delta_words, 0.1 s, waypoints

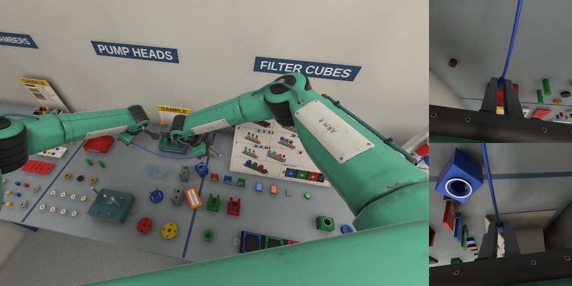R 1 679 485, 55 83 5, -3 -5 100, 10. L -379 679 556, -48 85 19, -37 -1 -93, 10. Base. Camera 759, 0 78 63, 100 0 0

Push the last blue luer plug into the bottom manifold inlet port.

R left 10 up 40 tipaway 1 ccw 6 tipleft 3 close 10 L up 40 near 10 ccw 2 close 10 B500500500
